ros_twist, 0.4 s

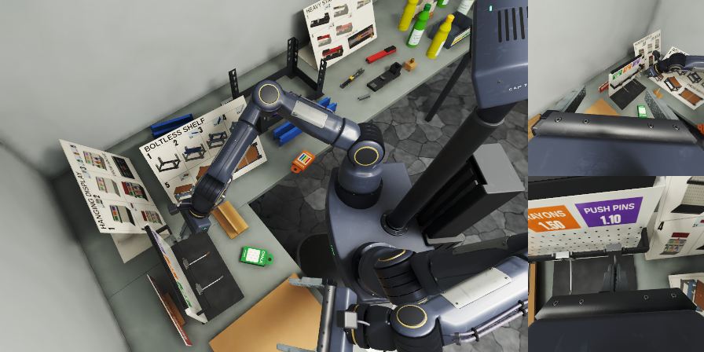R 654 -17 172, 51 28 -81, 48 -88 0, 3. L 357 279 478, 83 -25 -50, -29 -96 0, 110. Base. Camera 392 352 1149, -1 -50 -87, -100 8 -3

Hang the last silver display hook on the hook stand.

right_twist: {linear: {x: 0.000, y: 0.000, z: -0.020}, angular: {x: 0.00, y: 0.00, z: 0.00}}
right_gripper: {position: 0.000}
left_twist: {linear: {x: 0.000, y: 0.000, z: 0.000}, angular: {x: 0.00, y: 0.00, z: 0.00}}
left_gripper: {position: 0.110}
cmd_vel: {linear: {x: 0.000, y: 0.000}, angular: {z: 0.000}}
